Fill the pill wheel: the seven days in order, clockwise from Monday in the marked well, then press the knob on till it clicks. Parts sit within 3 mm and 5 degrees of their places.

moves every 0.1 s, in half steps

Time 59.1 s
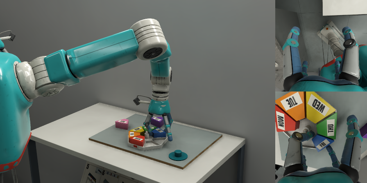C519 R515649577494600496589507546049t500468623i582500619m500530623r416500618e506552522 L369589590500600499600500509126t500573623i573500623m500427623r427500623e298549582

R498464499
R500458500500498500500t500501500i505500497r495500497
R502460504500484500500t500502500i510500494r491500494
R500470510500466500500i511500492
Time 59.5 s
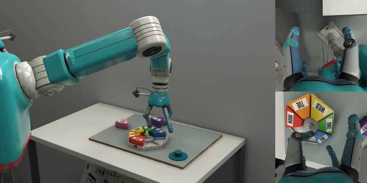C519 R515641578494600496586507550049t500468623i586500616m500531623r412500616e505550519 L369589590500600499600500509126t500573623i573500623m500427623r427500623e298549582

R501482518500444500500i509500493r495500496
R503494527500424500500t500501500r497500497
R503498532500408500500i502500498r497500497
R504498535500398500500r496500497
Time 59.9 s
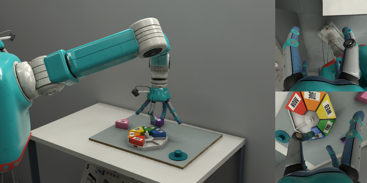C519 R516639583497600494548507587048t500469623i591500613m500531623r410500614e506552523 L369589590500600499600500509126t500573623i573500623m500427623r427500623e298549582

R504498535497394500500r497500497
R504496535498394499500
R503498537500394500500i504500497r497500497
R501498536500394500500
